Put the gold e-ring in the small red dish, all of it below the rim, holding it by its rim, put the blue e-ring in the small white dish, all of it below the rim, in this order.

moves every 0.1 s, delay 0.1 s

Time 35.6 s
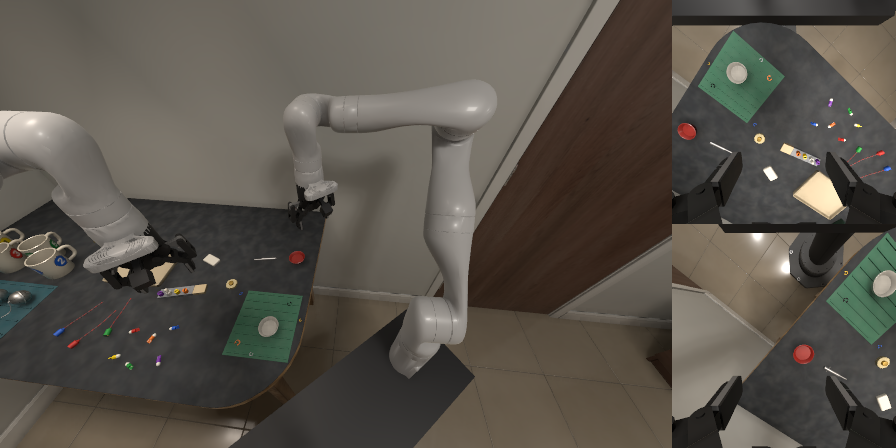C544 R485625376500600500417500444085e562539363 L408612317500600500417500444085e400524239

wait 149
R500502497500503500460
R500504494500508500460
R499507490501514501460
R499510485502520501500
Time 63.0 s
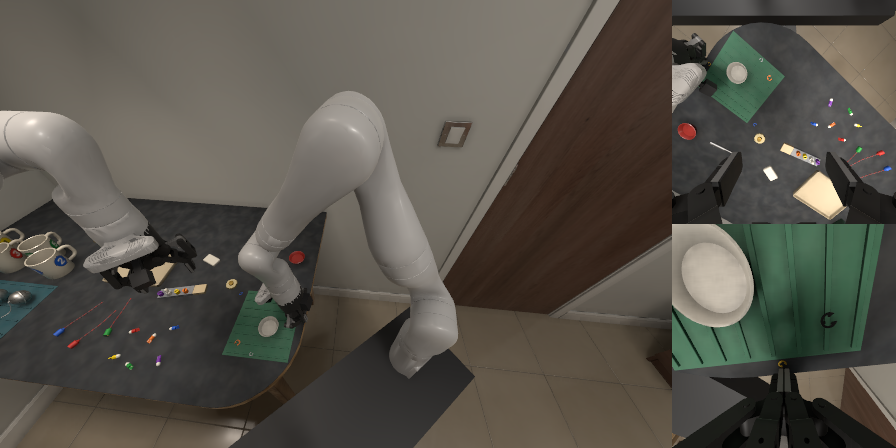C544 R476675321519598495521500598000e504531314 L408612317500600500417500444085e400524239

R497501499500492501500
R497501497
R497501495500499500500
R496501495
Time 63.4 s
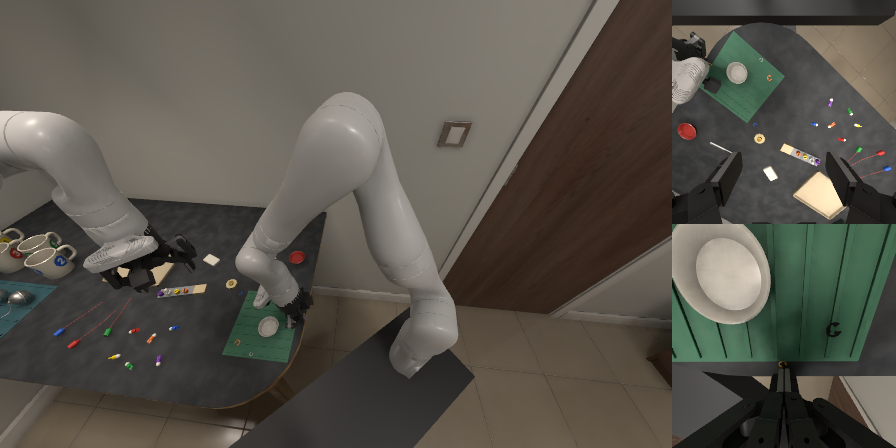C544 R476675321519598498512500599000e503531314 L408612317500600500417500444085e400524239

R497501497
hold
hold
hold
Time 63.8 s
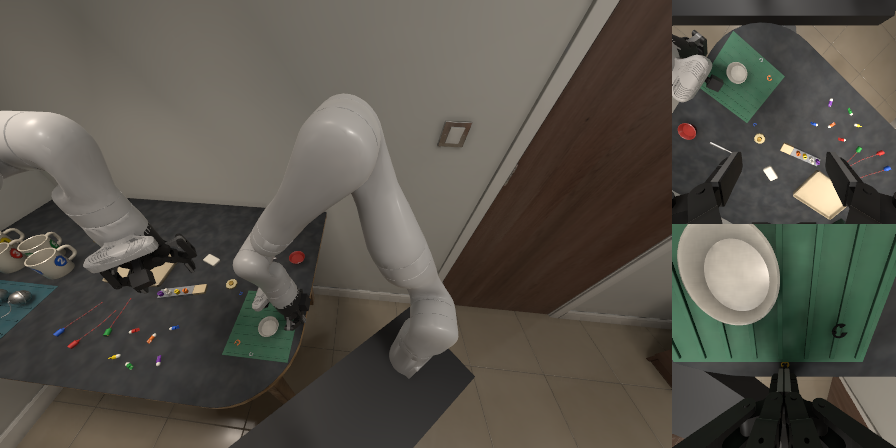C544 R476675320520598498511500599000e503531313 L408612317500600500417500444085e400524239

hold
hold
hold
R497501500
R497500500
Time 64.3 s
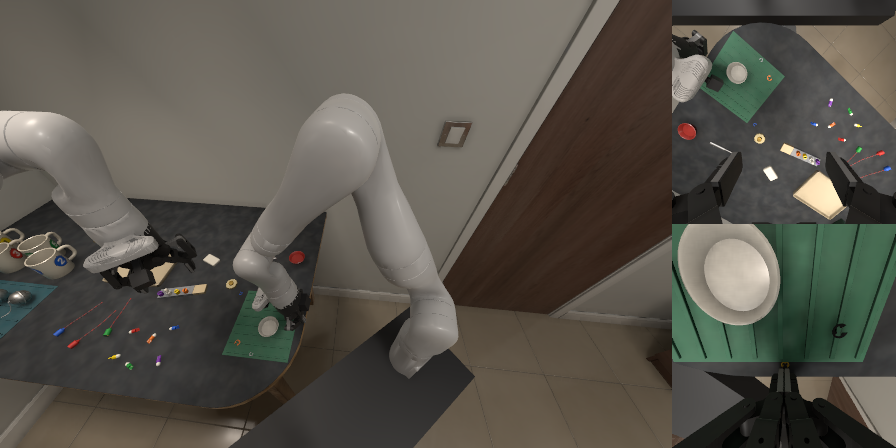C544 R476675320520598498511500599000e503531313 L408612317500600500417500444085e400524239

hold
R497499500
R497498501
hold
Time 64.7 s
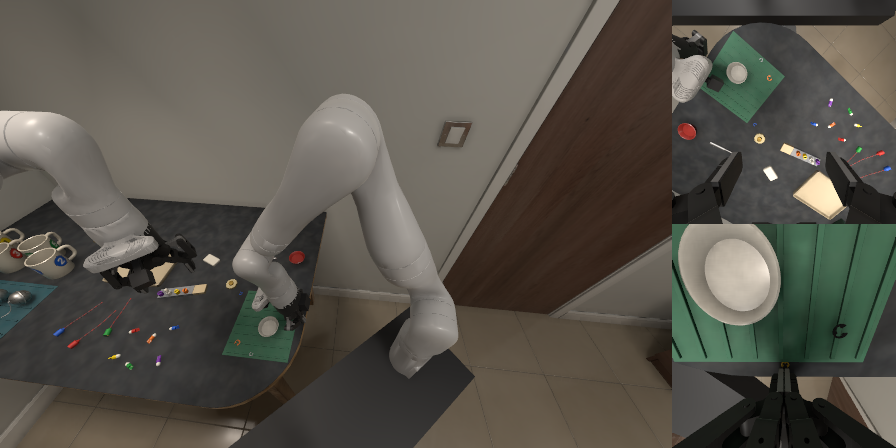C544 R476675320520598498511500599000e503531313 L408612317500600500417500444085e400524239

hold
R497499500
hold
hold
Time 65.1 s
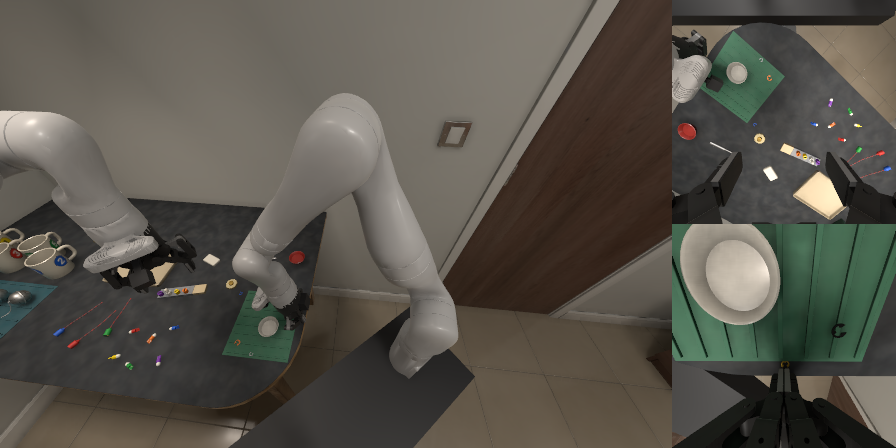C544 R476674320520598498511500599000e503531313 L408612317500600500417500444085e400524239

hold
R497499501
R497498501
hold
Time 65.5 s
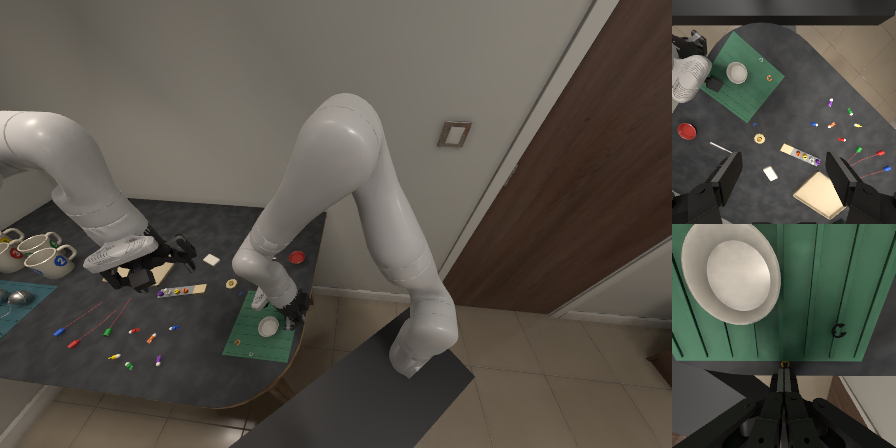C544 R475674320520598498511500599000e504531313 L408612317500600500417500444085e400524239

R496498500
R496498500
R496498501
R498500500
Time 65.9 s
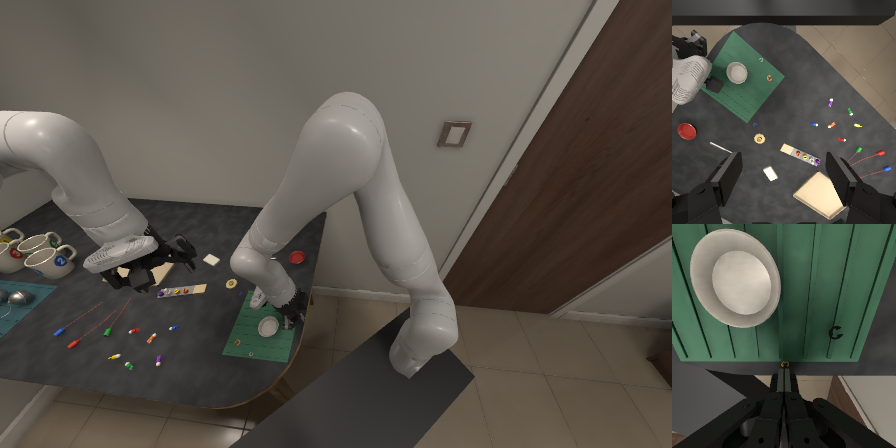C544 R474673320519598498511500599000e504531313 L408612317500600500417500444085e400524239

R498500500
hold
R499500500
R499500500
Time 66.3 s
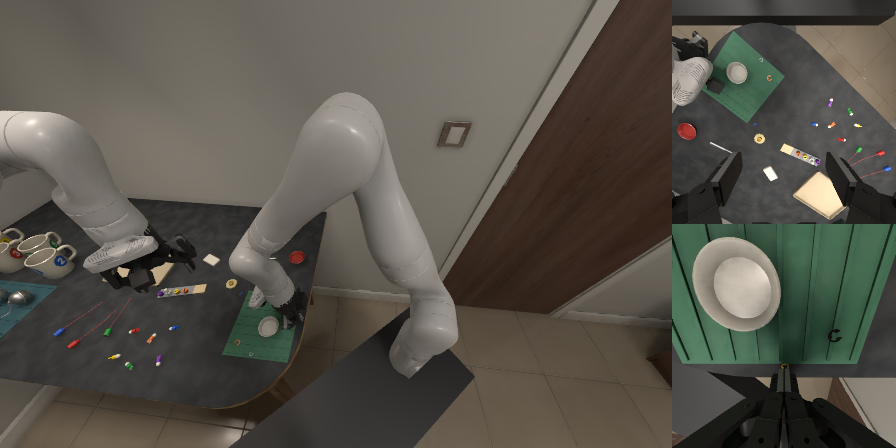C544 R474673320519598498511500599000e504531313 L408612317500600500417500444085e400524239

R498499500
R499498500
R500498500500500501525
R500497500500500506500
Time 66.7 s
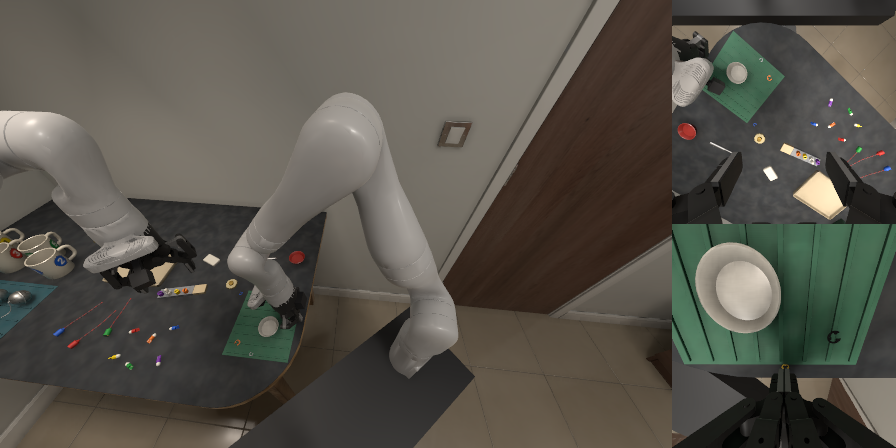C544 R473673320519598498511500599000e504531313 L408612317500600500417500444085e400524239

R500497500501500510500
R500498500502500512500
R500500500501500512500
R500500501500500508500
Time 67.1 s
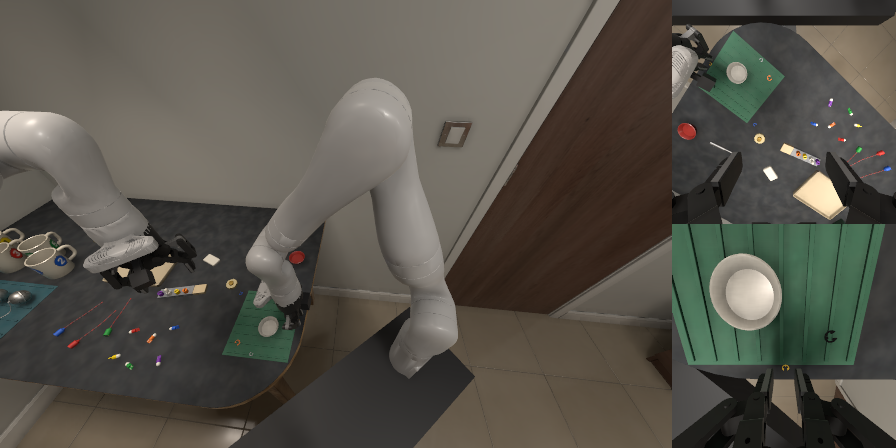C544 R473672320502600499511500599025e514526312 L408612317500600500417500444085e400524239

R499499500
hold
hold
hold
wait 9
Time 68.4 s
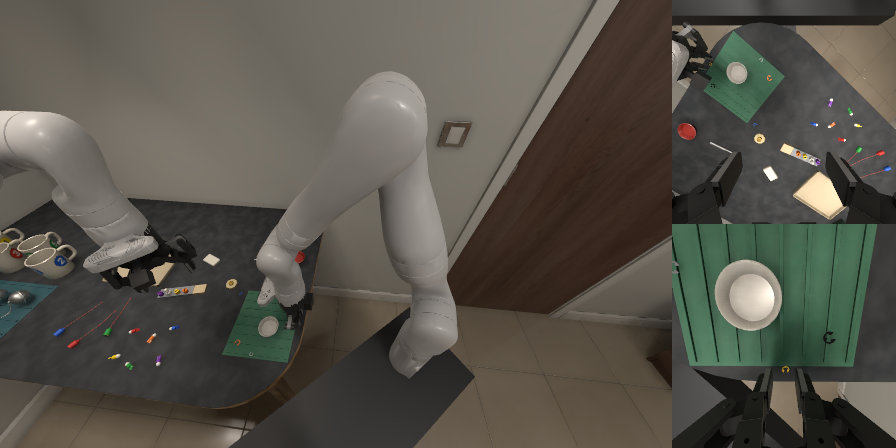C544 R473672320500600499511501599025e515526312 L408612317500600500417500444085e400524239

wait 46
R503501501500500495475
R506501501499500490500
R507502500499500488500
R507504500499500488500
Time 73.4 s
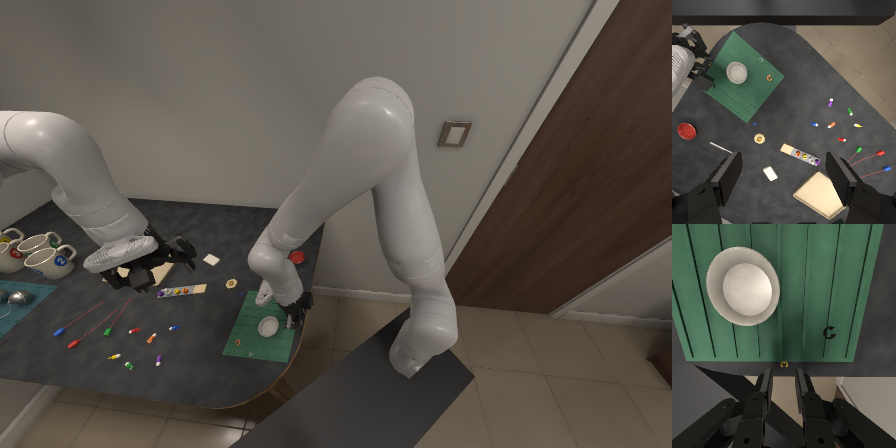C544 R475672321512599498511500599024e510528313 L409612317500600500417500444085e400524239

R505506500499500492500
R503506500
R501505499500500499500
R500503500
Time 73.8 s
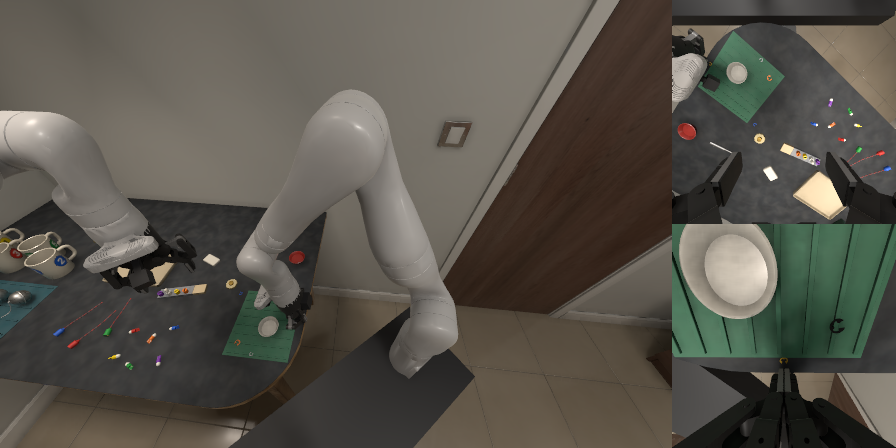C544 R476675321519598497511500599000e505531314 L408612317500600500417500444085e400524239

R499502500
R498501500
R496501500
R496501500
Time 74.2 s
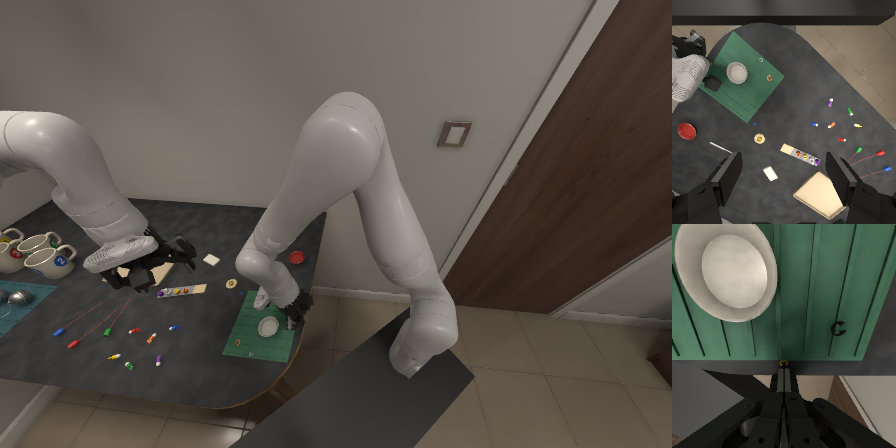C544 R476675321519598498511500599000e504531314 L408612317500600500417500444085e400524239

R497501500
R497500500
hold
R497499500
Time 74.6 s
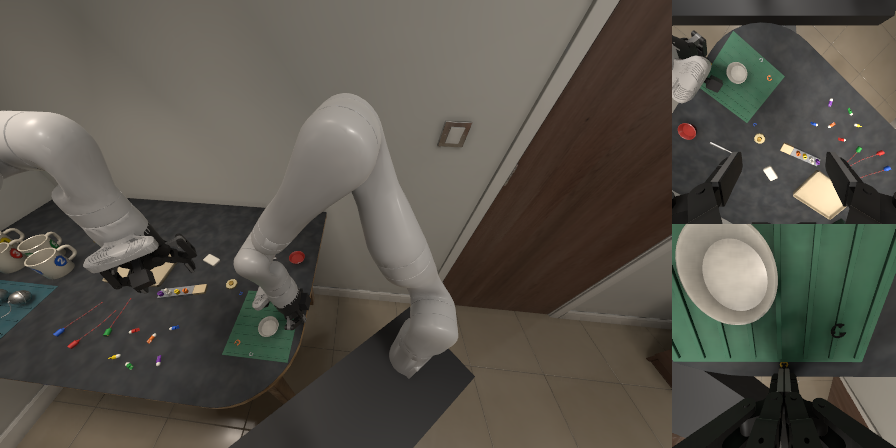C544 R476675321520598497511500599000e503531314 L408612317500600500417500444085e400524239

hold
R496498501
hold
hold
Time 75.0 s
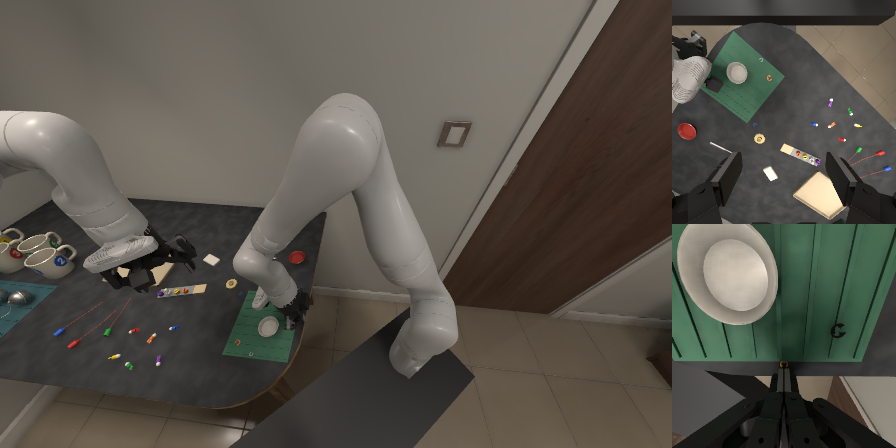C544 R476675321520598497511501599000e503531314 L408612317500600500417500444085e400524239

hold
R497499500
hold
hold
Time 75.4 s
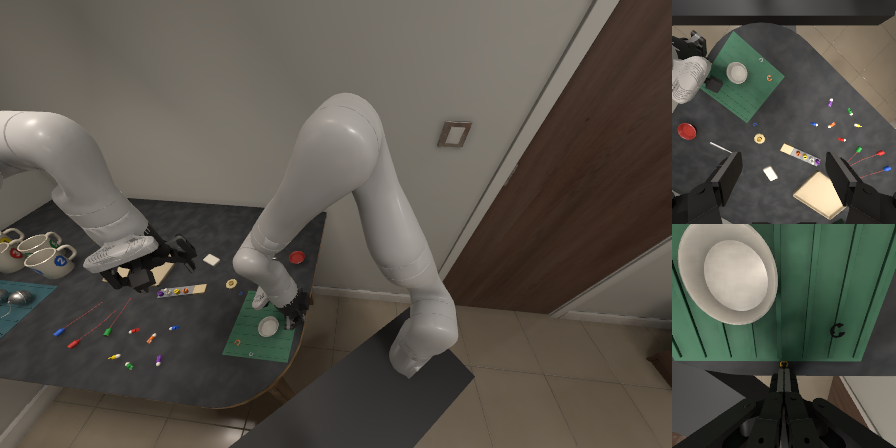C544 R476674321520598497511500599000e504531314 L408612317500600500417500444085e400524239

R497498500
hold
R496498501
hold
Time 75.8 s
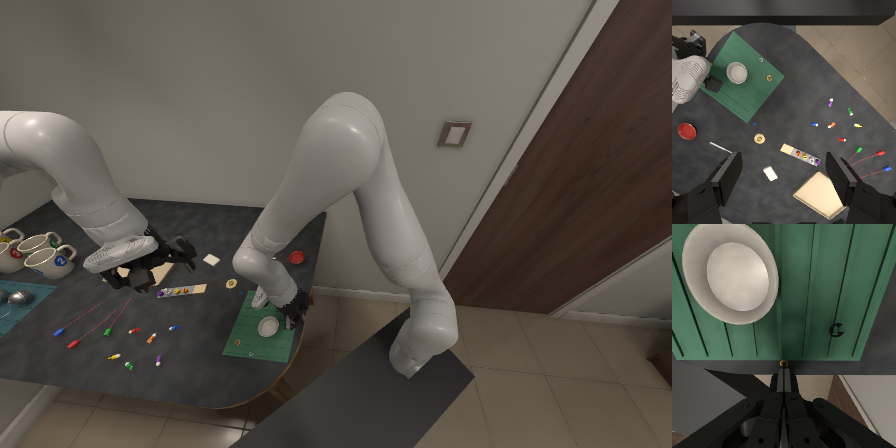C544 R475674321520598497511500599000e504531314 L408612317500600500417500444085e400524240

R496499501
R496499500
R495499500
R495500500
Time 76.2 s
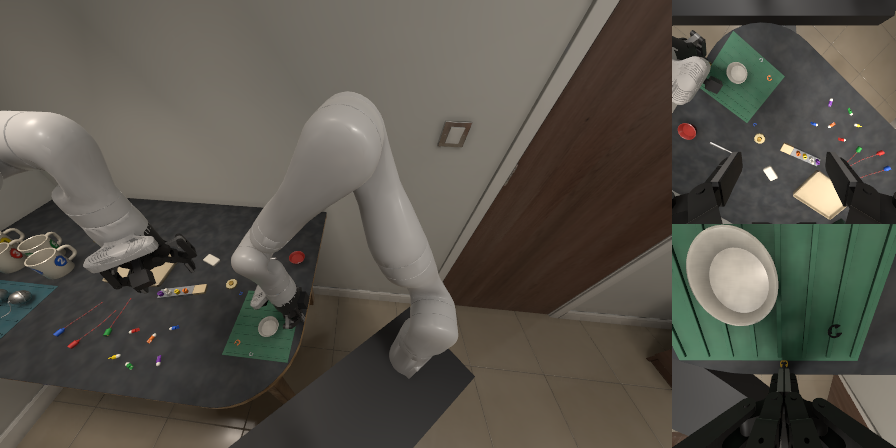C544 R475673321520598497511500599000e504531314 L408612317500600500417500444085e400524239

R496500501
R499500500
hold
R498499500
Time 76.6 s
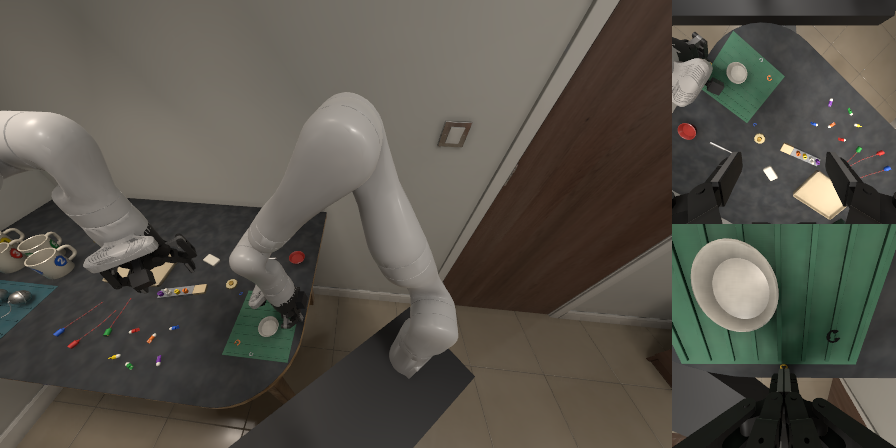C544 R473673321519598497511500599000e504531314 L408612317500600500417500444085e400524239

R499498500500500500525
R500497500501500503500
R501497500501500509500
R500498500501500512500
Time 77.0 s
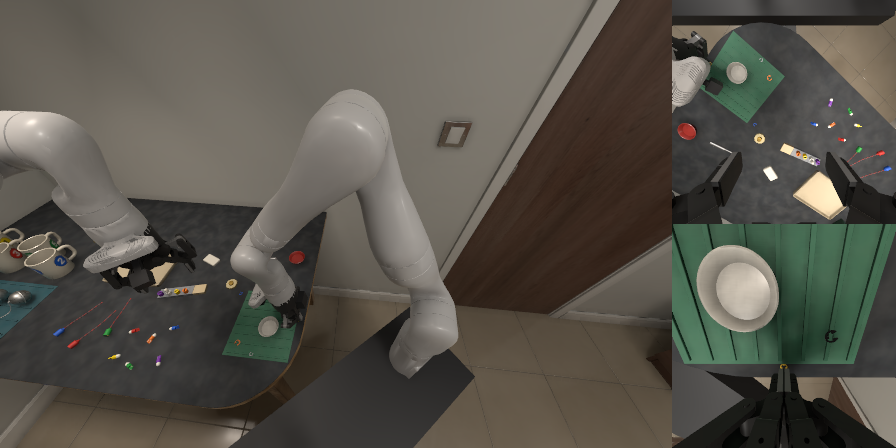C544 R473672321513599498511500599001e508529313 L408612317500600500417500444085e400524239

R499499501501500512500
R499499500501500509500
hold
R500500500500500501500
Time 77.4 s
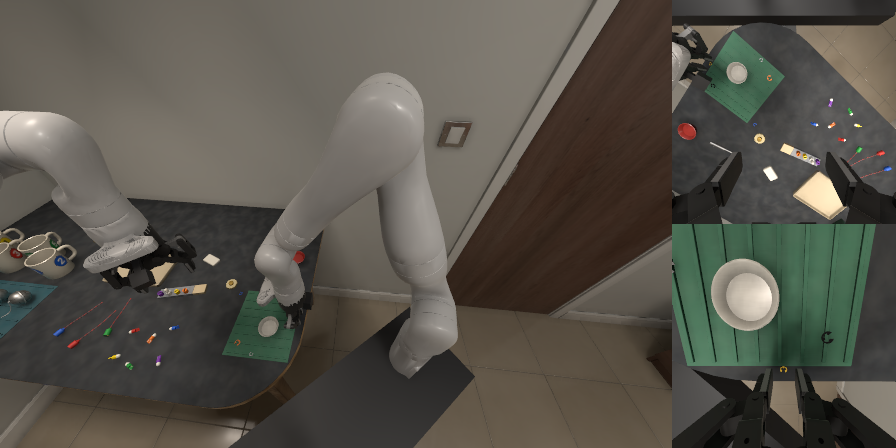C544 R473672321501600500511500599025e514526312 L408612317500600500417500444085e400524239

R500500501
hold
hold
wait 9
R503501499500500496475
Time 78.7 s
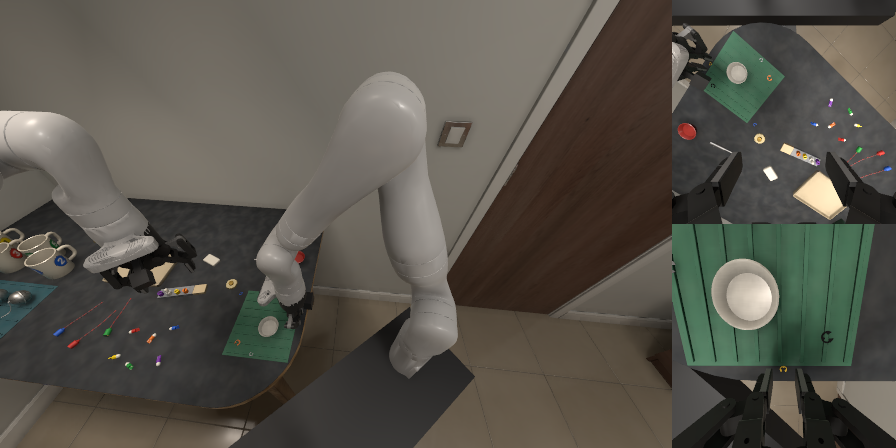C544 R473672321500600500511500599025e515526313 L408612317500600500417500444085e400524239

R506501499499500491500
R507502499499500487500
R507504499499500487500
R505505499499500492500
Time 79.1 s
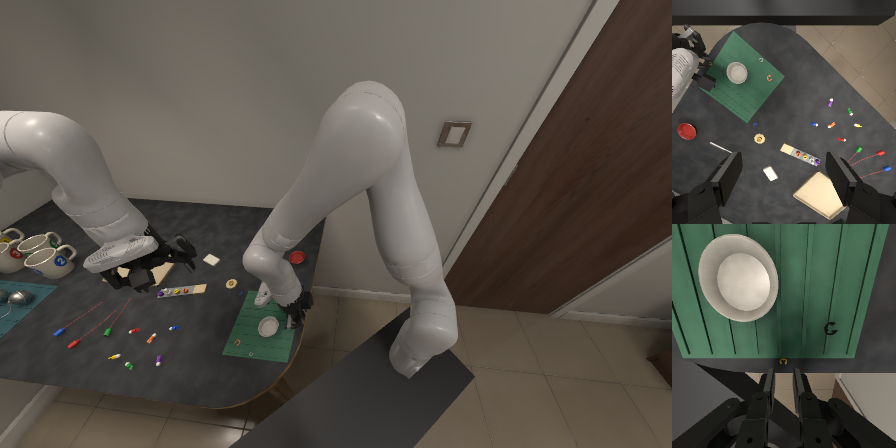C544 R476673320516599498511500599006e507529313 L408612317500600500417500444085e400524239

R503506500
R501505500
R500504500
R499502500
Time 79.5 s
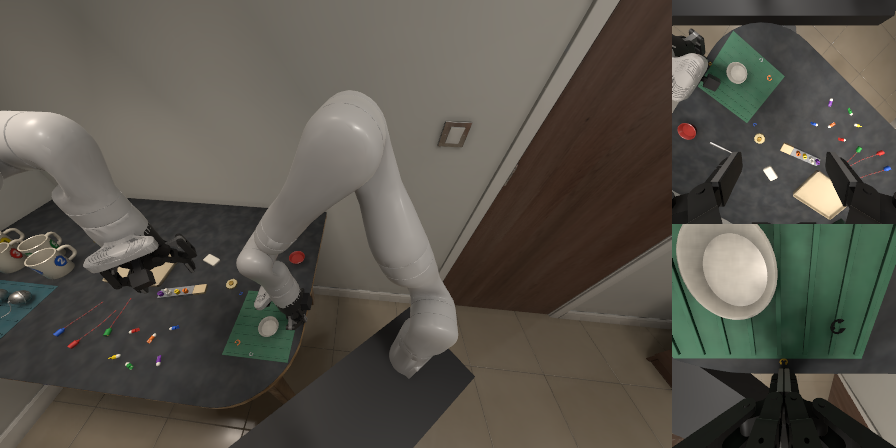C544 R477675320519598498511500599000e504531314 L408612317500600500417500444085e400524239

R498501500
R496501500
R495501500
hold
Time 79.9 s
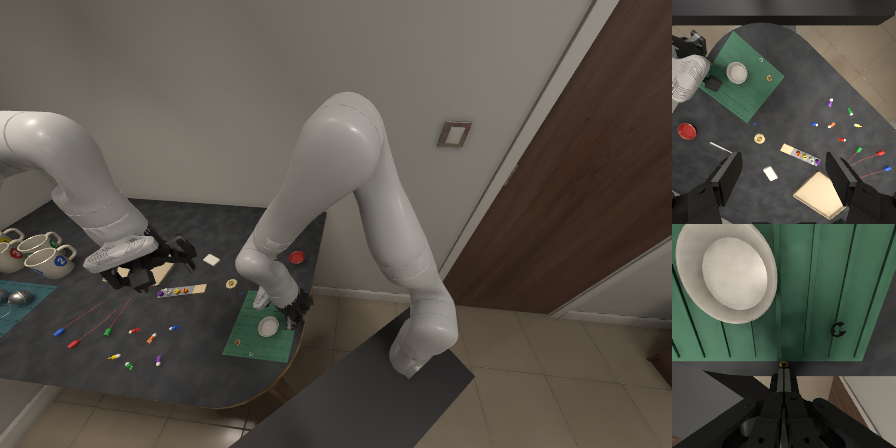C544 R476675321519598498511500599000e504531314 L408612317500600500417500444085e400524239

R497500500
hold
R497499500
R497498500
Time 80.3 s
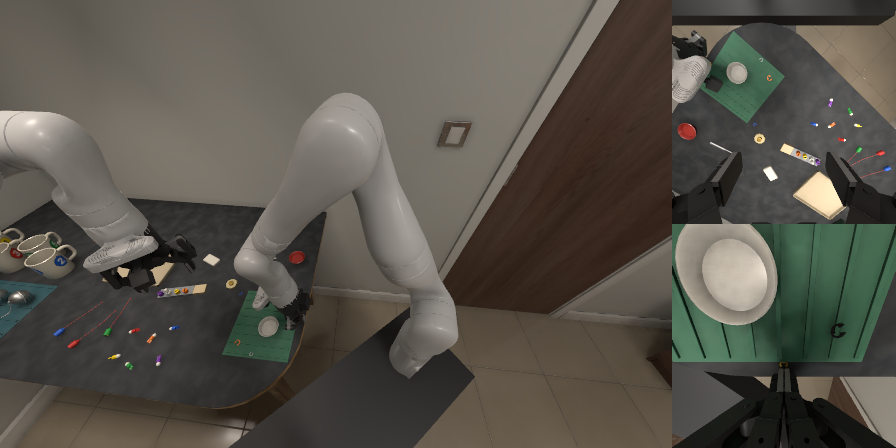C544 R476675321519598498511500599000e504531314 L408612317500600500417500444085e400524239

hold
hold
R497499500
hold
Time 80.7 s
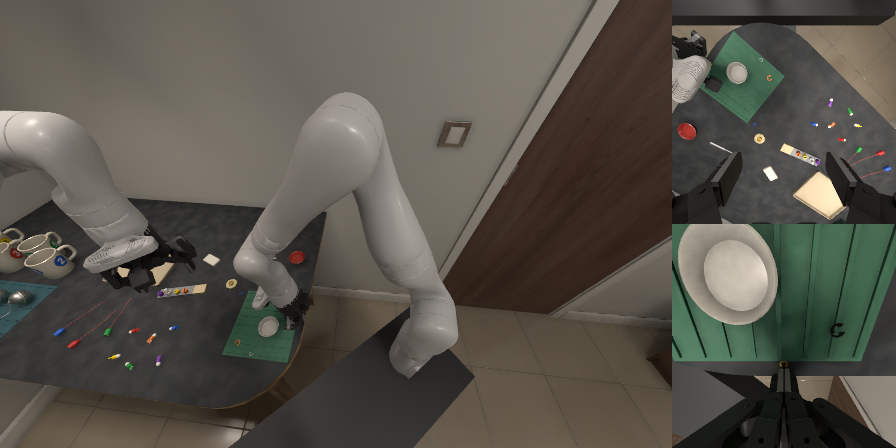C544 R476674321519598498511500599000e504531314 L408612317500600500417500444085e400524239

hold
hold
R497499500
R497498500
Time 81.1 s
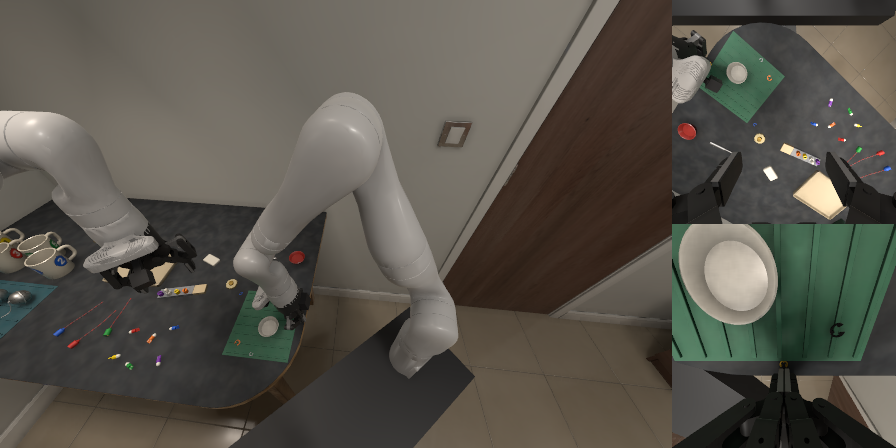C544 R476674321520598498511500599000e504531314 L408612317500600500417500444085e400524239

hold
R496498500
R496498500
R496498500
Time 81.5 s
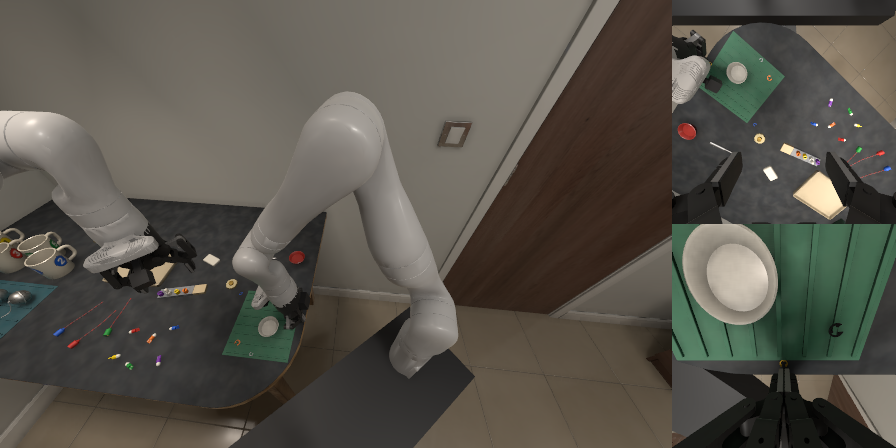C544 R475674321519598498511500599000e504531314 L408612317500600500417500444085e400524239

R496499500
R498500500
R498500500
R498499500
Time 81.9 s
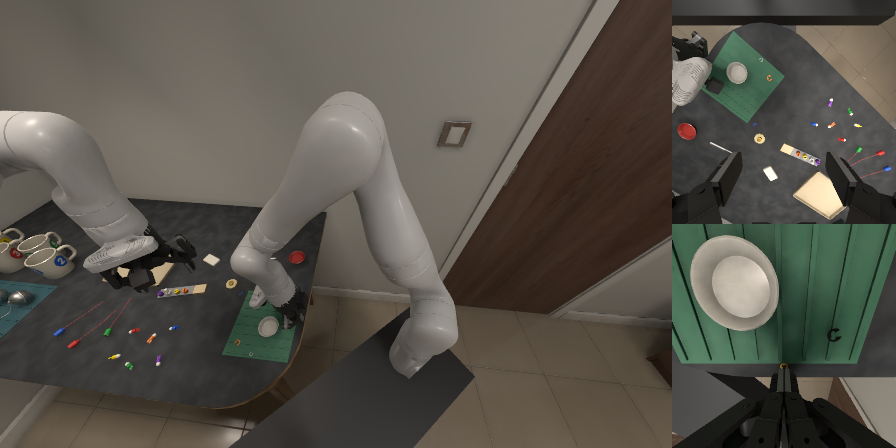C544 R474673321519598498511500599000e504531314 L408612317500600500417500444085e400524239

hold
hold
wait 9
R505501500
R510503500
